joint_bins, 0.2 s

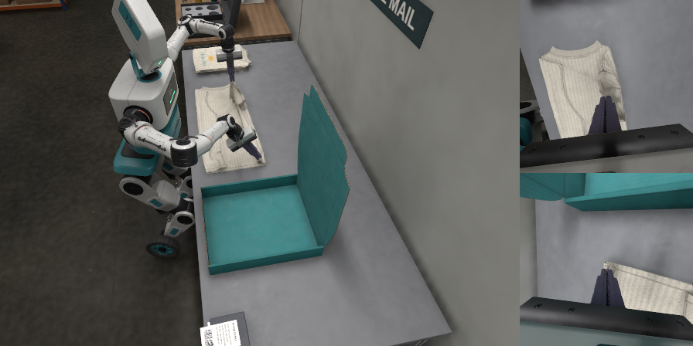R joints 105 38 -113 115 -115 59 -19, 531 -114 52, 50 14 -85, -83 -21 -52, 2. L joints 129 77 -111 119 103 -99 146, 366 362 151, 5 2 -100, 97 25 5, 2. Torso joints 275. Base. Camera 588 -1228 1181, -3 67 -75, 100 5 1

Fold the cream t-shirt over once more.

126 133 126 139 112 128 140 0 125 140 127 146 123 130 135 0 128 128 128 128
